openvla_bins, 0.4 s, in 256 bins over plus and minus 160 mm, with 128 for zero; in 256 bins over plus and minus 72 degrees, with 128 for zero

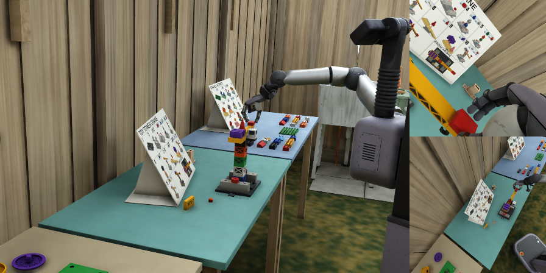R 191 -69 1948, -4 96 27, -93 -14 33, 25, tips 12 18 105, 20 56 105, 5 56 105, -8 37 47. Base. Camera 651, 4 -97 -25

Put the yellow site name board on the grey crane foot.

130 81 116 128 128 128 134 128 124 128 128 135 128 128 135 128 128 126 133 128 128 128
